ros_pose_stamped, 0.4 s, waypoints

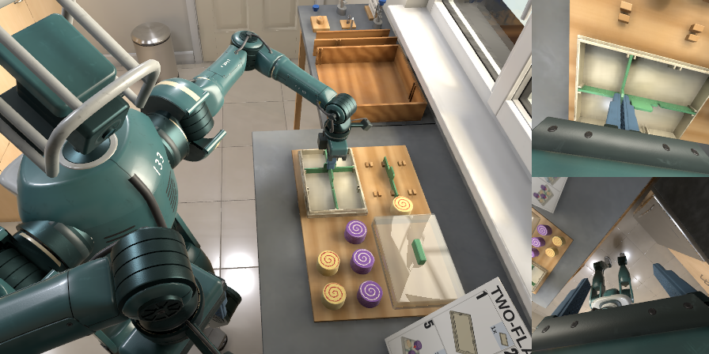R 379 -174 422, 0 0 -100, 0 -100 0, 110. L 293 511 51, 0 -1 -100, 56 -83 0, 3. Base. Camera 541 -261 947, -33 55 -77, 86 52 0
right_pose: {position: {x: 0.3786, y: -0.1736, z: 0.4222}, orientation: {x: -1.000, y: 0.000, z: -0.001, w: 0.001}}
right_gripper: {position: 0.1100}
left_pose: {position: {x: 0.2930, y: 0.5110, z: 0.0512}, orientation: {x: 0.955, y: 0.295, z: -0.003, w: 0.003}}
left_gripper: {position: 0.0027}
base: {forward: 0.0000, left: 0.0000, turn_left: 0.000}

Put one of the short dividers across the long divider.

right_pose: {position: {x: 0.3789, y: -0.1731, z: 0.4223}, orientation: {x: -1.000, y: 0.000, z: 0.000, w: 0.000}}
left_pose: {position: {x: 0.2927, y: 0.5120, z: 0.0482}, orientation: {x: 0.955, y: 0.295, z: -0.003, w: 0.003}}
left_gripper: {position: 0.0127}
